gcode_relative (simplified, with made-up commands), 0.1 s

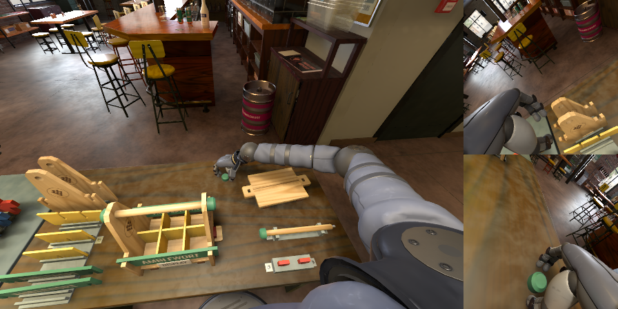R 584 -177 21, 0 0 -100, 78 63 0, 50, tips 15 14 124, 24 79 125, 6 80 125, -10 40 66, -22 39 60. L 594 412 366, 0 0 -100, -97 25 0, 30, tips 15 -25 124, 24 -70 125, 7 -69 125, -10 -40 66, -22 -39 60. Base. Camera 125 -29 658, 65 -26 -72, -37 -93 0

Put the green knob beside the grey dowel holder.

T1 G91 G1 X0.0 Y0.0 Z0.0 A0.0 B0.0 C0.0 S41.4
T1 M100 (thumb) -0.1 2.6 0.0
T1 M100 (index) 0.0 -2.5 0.0
T1 M100 (middle) 0.0 -2.5 0.0
T2 G91 G1 X0.0 Y0.0 Z0.0 A0.0 B0.0 C0.0 S29.8
